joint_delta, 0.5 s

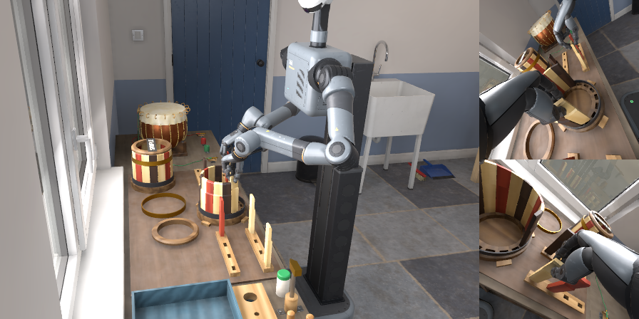R joints -31 33 -35 129 -19 -57 48, 342 -185 181, -1 0 -100, 100 -2 -1, 11, tips 17 33 124, 25 61 124, 6 61 124, -13 40 66. L joints 8 51 -46 126 50 -53 -17, 394 80 211, -1 -1 -100, -33 95 -1, 5, tips 16 -36 123, 24 -58 124, 6 -57 124, -13 -42 57. Torso joints 837. Base. Camera 794 1618 980, -24 -89 -40, -97 25 3

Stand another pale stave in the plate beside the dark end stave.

R500500500500500500500489t504532485i499484494m500484493r500500497 L495504500496502508492495t505465482i498520491m500517491r500501500 B500500500
